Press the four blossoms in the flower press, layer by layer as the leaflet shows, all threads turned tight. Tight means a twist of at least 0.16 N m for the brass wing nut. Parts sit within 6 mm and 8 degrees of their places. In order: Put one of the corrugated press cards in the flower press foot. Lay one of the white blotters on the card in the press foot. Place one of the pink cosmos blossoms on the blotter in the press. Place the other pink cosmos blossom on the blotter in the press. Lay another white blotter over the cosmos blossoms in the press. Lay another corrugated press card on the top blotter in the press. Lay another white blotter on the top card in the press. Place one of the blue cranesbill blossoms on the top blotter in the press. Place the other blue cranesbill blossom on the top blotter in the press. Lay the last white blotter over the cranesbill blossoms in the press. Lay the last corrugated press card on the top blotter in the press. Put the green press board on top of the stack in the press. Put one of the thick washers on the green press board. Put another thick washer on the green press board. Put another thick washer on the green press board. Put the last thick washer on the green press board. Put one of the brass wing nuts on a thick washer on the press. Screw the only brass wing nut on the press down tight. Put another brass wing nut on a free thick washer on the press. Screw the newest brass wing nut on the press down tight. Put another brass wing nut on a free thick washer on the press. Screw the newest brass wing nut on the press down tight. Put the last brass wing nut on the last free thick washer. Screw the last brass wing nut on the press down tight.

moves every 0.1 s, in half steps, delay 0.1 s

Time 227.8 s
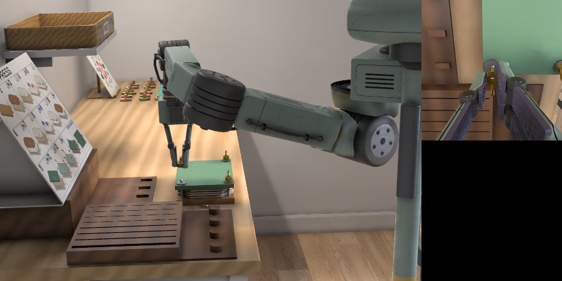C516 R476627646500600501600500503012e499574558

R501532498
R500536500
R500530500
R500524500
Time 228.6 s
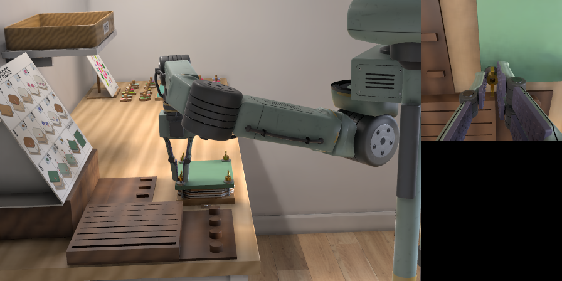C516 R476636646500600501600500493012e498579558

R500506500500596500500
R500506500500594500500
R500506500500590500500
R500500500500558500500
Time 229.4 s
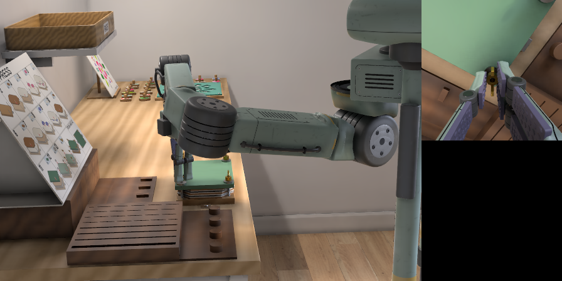C516 R476636646500600500553500415012e495586558

R500496500500500500507
hold
hold
R498500499
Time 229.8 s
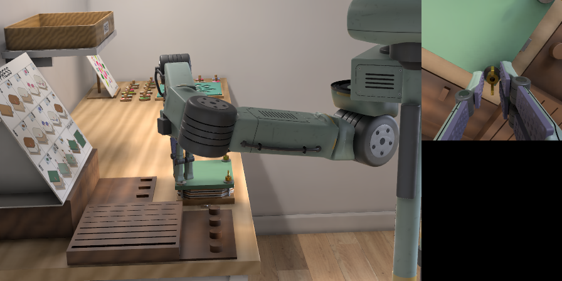C516 R476635646500600500553500415019e496586558

R493494496
R484492492
R470494484
R460498480500500500480
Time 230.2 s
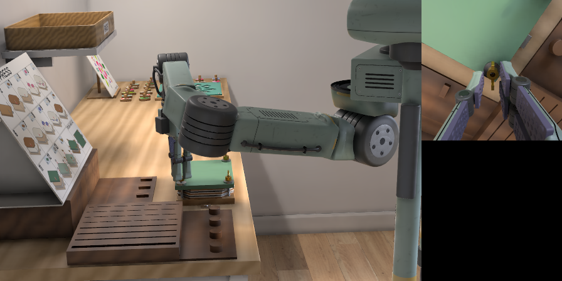C516 R474634645500600500553500415019e496586557

R471500504499492502500
R492500536499484502500
R525500556500480500500
R549500555500478500500
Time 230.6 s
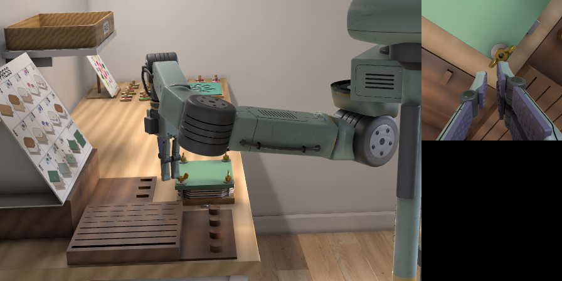C516 R469634647500600499559499420004e494585562

R562500537502476501500
R558500511502476501500
R545500480501476498500
R526500458499478497500
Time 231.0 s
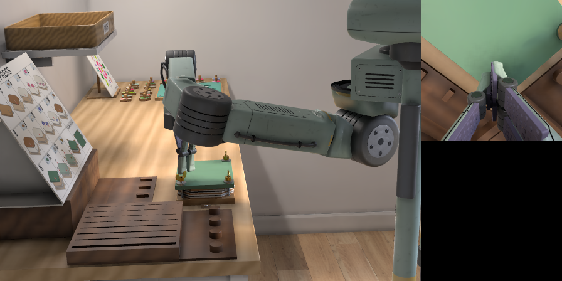C516 R481634653499600500572501430000e494582563

R496500439501476498500
R469500435501476498500
R451502445498476499500
R443502466498478499500
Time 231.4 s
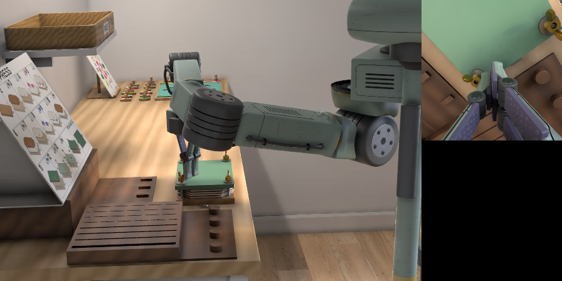C516 R480634643500600501581501442000e499582554

R450500500500478500500
R464500529499478502500
R483500554499478502500
R504500568500478500500
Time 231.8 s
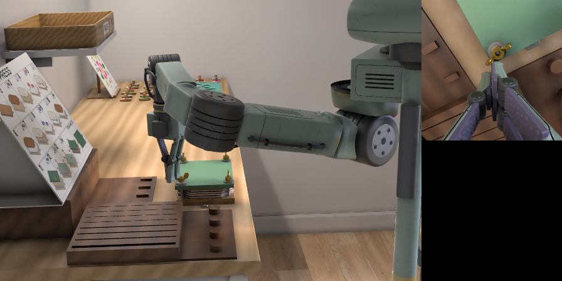C516 R470634642501600500591499458000e497581558

R528500570502476501500
R545500555501476503500
R550500522502478501500
R547500491502478501500
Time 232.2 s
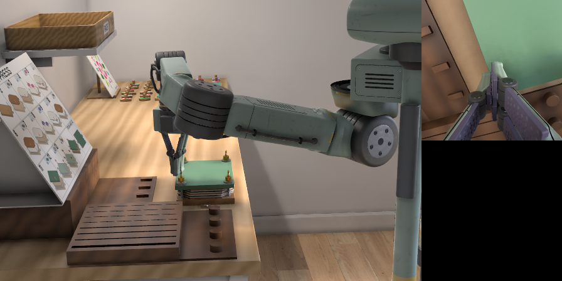C516 R475634653500600500596500472000e494579565

R534500458500478500500
R518500435501476498500
R493500428501476498500
R476500435499478497500
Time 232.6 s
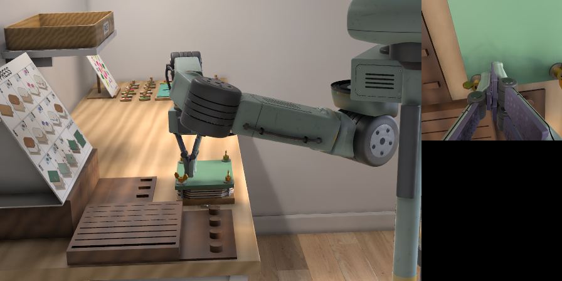C516 R482634645499600501600501491000e500578554

R462500457498478499500
R453500487500478500500
R454500525500478500500
R461500551499476502500
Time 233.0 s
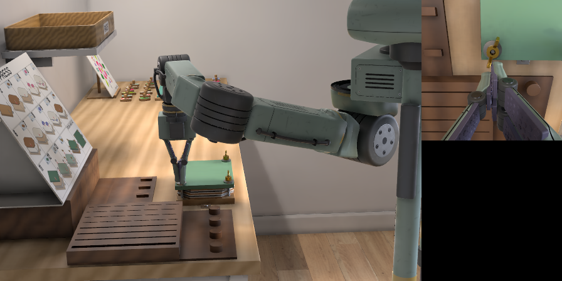C516 R474634638500600501600500507000e501578553

R479500570499476502500
R500500575502476501500
R523500555502478501500
R539500529500478500500
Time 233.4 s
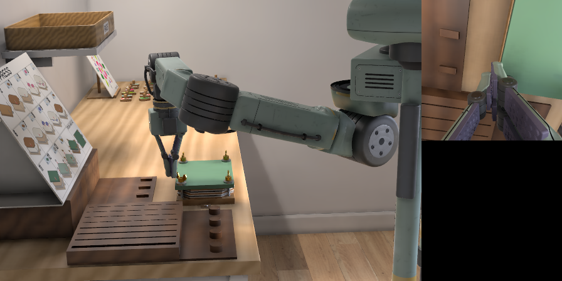C516 R470634650500600500598500522000e496576563

R549500499500478500500
R552500470502478501500
R539498442502478501500
R523500431500476500500
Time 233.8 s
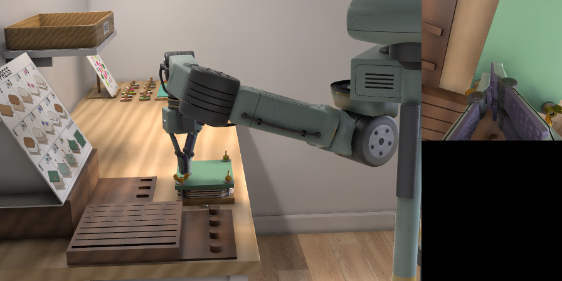C516 R479635651499600501593500538000e498573562

R499500437499476497500
R477500453499478497500
R455500484498478499500
R443502512497478501500
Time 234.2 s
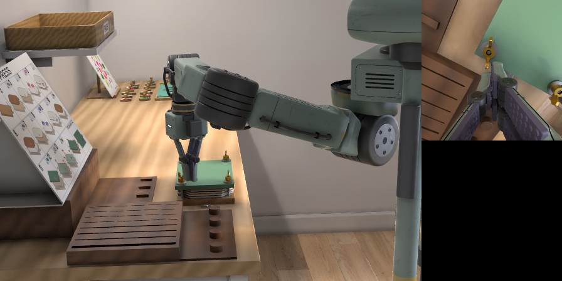C516 R480634639500600501585499553000e505572551

R444502539500478500500e467506548
R451500558501476503500e459520557
R477500562499476502500e460526555
R504500554499478502500e474514542
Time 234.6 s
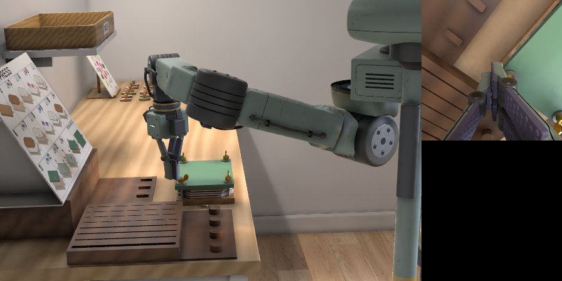C516 R470635645500600501575500566000e499574559

R534500535502478501500
R555500511502478501500
R563500482500478500500
R562500462500476500500
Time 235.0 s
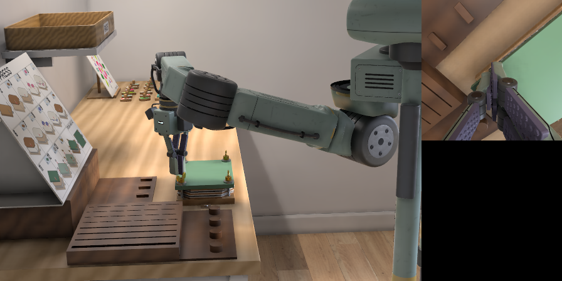C516 R475635652499600500563500578000e496574564

R539500454500476500500
R516500455501480498524e520512456
R503500471499488497500e508518474
Re501510491
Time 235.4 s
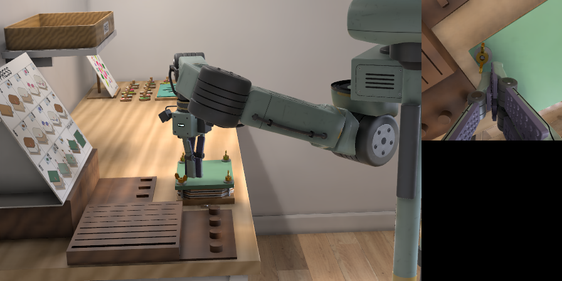C516 R484635644499600501549500587000e502573555

hold
R500500500500500500500
hold
R500500500
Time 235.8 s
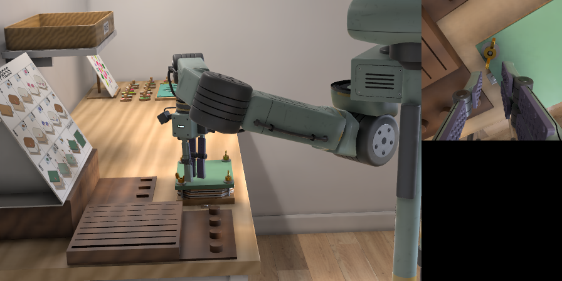C516 R484635642499600500548500588024e502574554

hold
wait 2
R479502510500512500500
R460504516500522500500
R462510517500518500500
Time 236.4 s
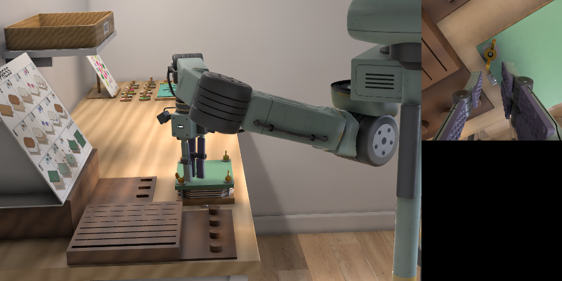C516 R482635643499600500550500586024e501575554

R476512510500508500476
R489508505
R496504502
hold
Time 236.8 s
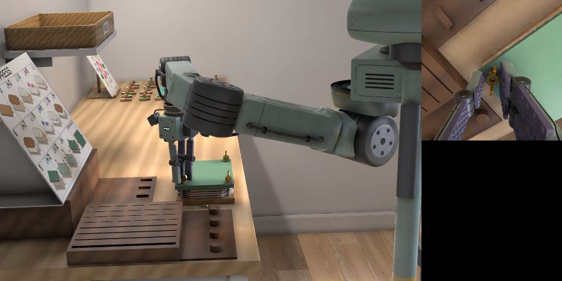C516 R476637646500600500558500582017e498577558

hold
hold
R500500500500506500500
R500500500500538500500
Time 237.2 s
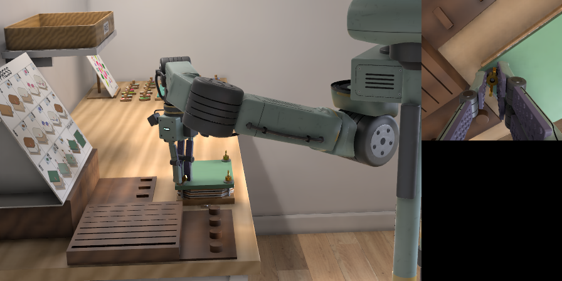C516 R476637646500600500558500582012e498577558

R500500500500576500500
R500500500500594500500
R499500502500596500500
R499500502500596500500
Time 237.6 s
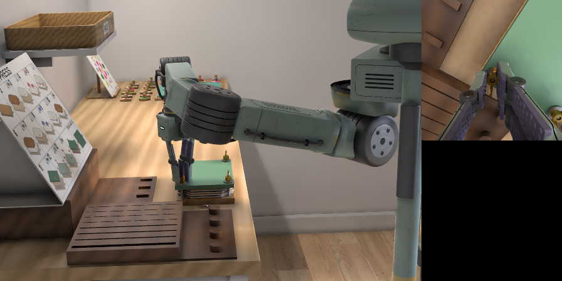C516 R476637646500600500592500540012e497582558

R500502500500598500500
R500502500502600501500
R499502502502592501500
R499502502500560500500
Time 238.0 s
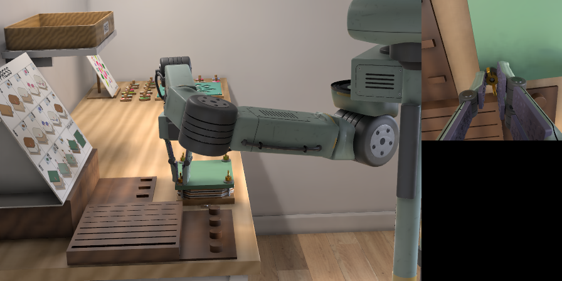C516 R476637646500600500598500480013e496586558

R497502501500526500500
hold
hold
R496502502501502498512
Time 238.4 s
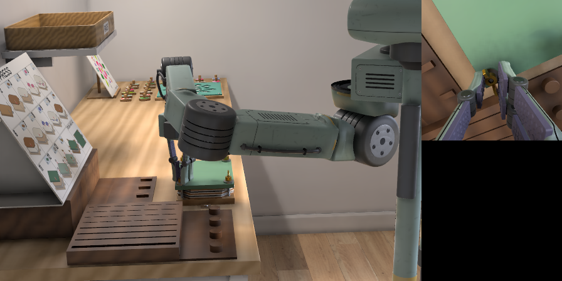C516 R477637646500600500590500456015e495588558

hold
hold
hold
hold
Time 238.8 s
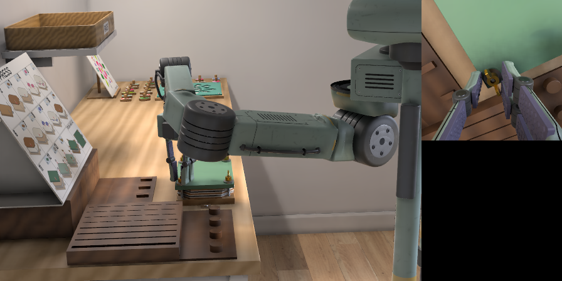C516 R476637646500600500589500455027e495588558

hold
R500478500
R504454498500500500532
R516428491
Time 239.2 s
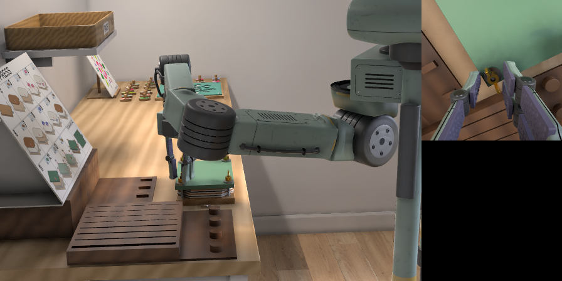C516 R476634646500600501589500455028e495587558

R529414486e527430489
R538410483e533426484
R541420482e528446487
R530444484
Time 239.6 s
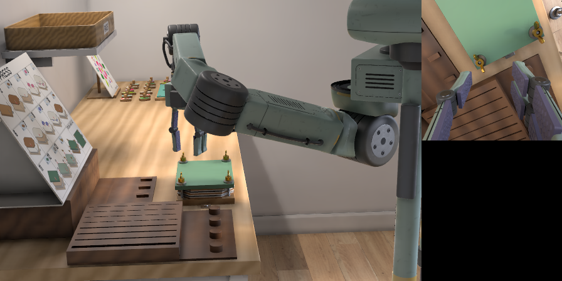C516 R483616643500600501589501455054e500575556

R518466491
R509484497
hold
R500500500
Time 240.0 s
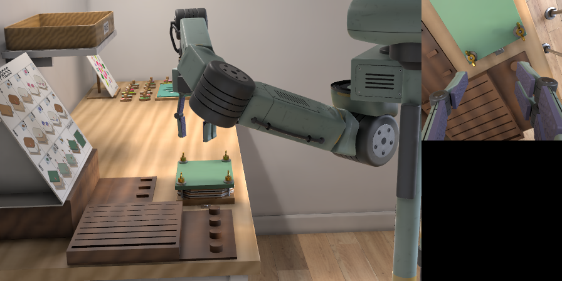C516 R487610641500600500589500455060e503571555

hold
hold
hold
hold
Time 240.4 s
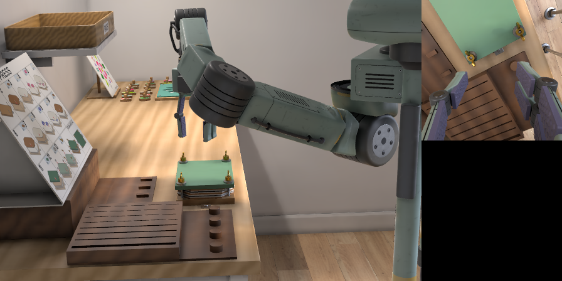C516 R486610641500600500589500455060e503571555

hold
hold
hold
hold
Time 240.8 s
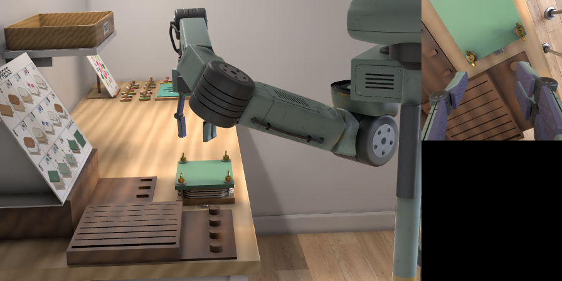C516 R486610641500600500589500455060e503571555

done
